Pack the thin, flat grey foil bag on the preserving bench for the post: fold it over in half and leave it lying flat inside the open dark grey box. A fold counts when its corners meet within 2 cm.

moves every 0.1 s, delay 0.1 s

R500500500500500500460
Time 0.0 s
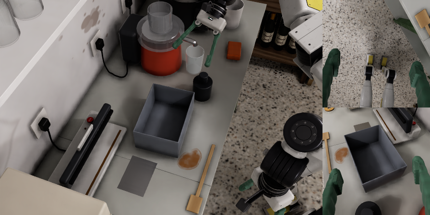C553 R521726477448559439419488557124e620695572 L560728336500600500459500591124e629649309

R497501494500502500500
R492503486500505499500
R488505481500507498500
R487506481500508498500
R488506481500508498500
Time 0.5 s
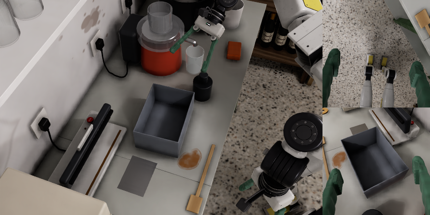C553 R518727471445560443423490563123e611695571 L560728336500600500459500591124e629649309

R489505481500507498500
R490504483500506498500e446531485
R492504488500505499500e450537483
R494503493500504499500e457533482
R496502494500503499500
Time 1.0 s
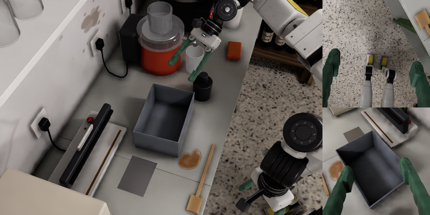C553 R512730462441562449431492572084e586708564 L560728336500600500459500591124e629649309

R497502494500503499500e474516486
R497502494501503500500e481506489
R496502493501503500500e485499490 Le500500499
R496502493500503499500e487497492
R495502493500503499500e488497492
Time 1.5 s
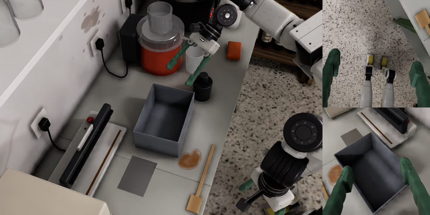C553 R510731459439563452435493575084e574714557 L560728336500600500458500591124e629649309

R496502494e489496493
R496502493500502499500e491494493 Le500501501
R496502493500503499500e491493494
R495502492500504499500e490490492 Le500500500
R493503488500504499500e487486488 Le499501500
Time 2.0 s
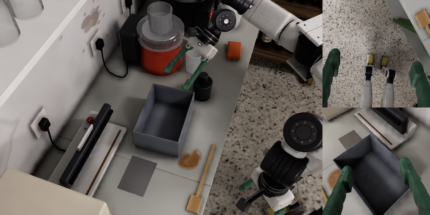C553 R507732455437564455438494579084e568712553 L560728336500600500458500591124e629649309

R492503486500505499500e486485486
R491504486500506499500e486483485
R491504486500506499500e485483482
R491504485500506498500e484483480
R488506478500508497500e480474471
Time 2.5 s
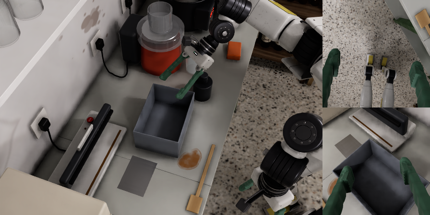C553 R503734447435566462447496584084e560703545 L560728336500600500458500591124e628650309

R482508471500511497500e476465459
R479509465500513497500e474463448
R478510461500515496500e475461438
R477511460500515496500e480462432
R477511459500515496500e486465429
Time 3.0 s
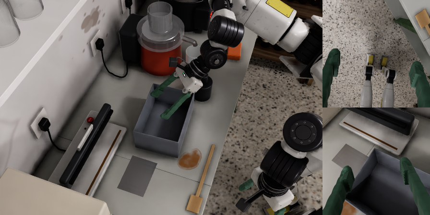C553 R492739429433571478468499595084e547685521 L560728336500600500459500591124e628650309

R479513460500516495500e493466428
R481515462500516495500e499470428
R483517466499516494500e501482433
R486520470499515493500e498499440
R488523473499515492500e497510444
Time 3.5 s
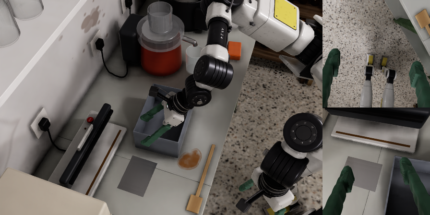C553 R480746410437578498498501600084e544669482 L561728336500600500458500591124e628650309

R489524473499515492500e501511444
R491523474499514492500e506509443
R492521475499513492500e511508444
R492524478498512492500e509517448
R493531483497511490500e504529459
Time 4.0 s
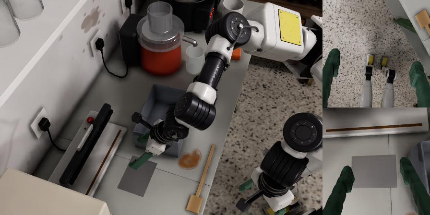C553 R475759396452587512526500597084e546674450 L560728336500600500459500591124e628650309

R494538489496508489500e501533467
R496537496496504490500
R500531501497501491500
R501523503497500493500
R500516502498499496500
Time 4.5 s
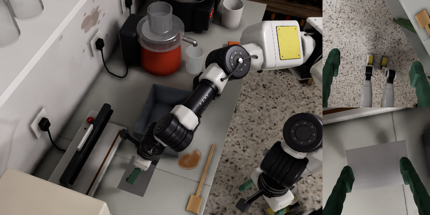C553 R473778392471595511536500593084e546690434 L560728336500600500458500591124e629650309

R499508501499500498500
hold
hold
hold
R501501500500500499500
R502507498499499497500
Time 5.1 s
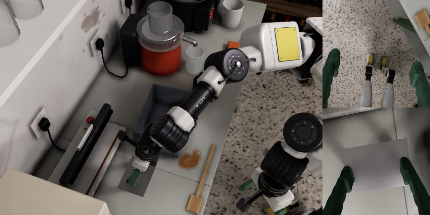C553 R473781392474596510536500593084e545693434 L560728336500600500459500591124e628650309

R502513497498499495500
R503515496497499494500
R503512496498499494500
R501508499
R500505499
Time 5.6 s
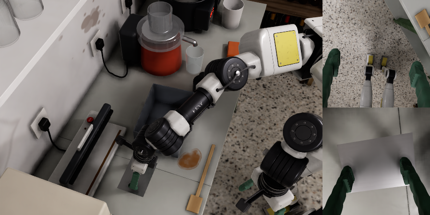C553 R474786391483598506534500594084e546700430 L560728336500600500458500591124e629650309

R499505500
R499505501
R499505501
hold
hold
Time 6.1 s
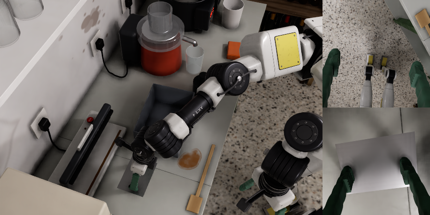C553 R474788391483598506534500594084e546701429 L561728336500600500458500591124e629650309

R499506501
hold
hold
R499505500
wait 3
R501506501499500499500
R504507501499500498500
R507507501499501497500
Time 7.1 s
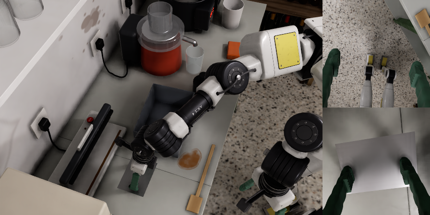C553 R474788391484599505534500594084e546701430 L561728336500600500458500591124e628650309

R511508500498501495500
R513508501498500494500
R513509501498500494500
R513508501498500494500
R514508501498500494500
